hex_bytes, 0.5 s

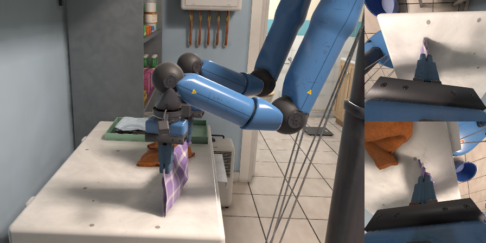R 23 375 1084, -1 100 1, 97 1 -23, 3. L -32 373 849, -1 100 1, -97 -1 24, 3. Base. Camera 502, 1 29 96, 100 -2 0

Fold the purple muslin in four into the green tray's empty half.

7989F57EB84F817B2BF907E89017F17A77F5B13F28800800800
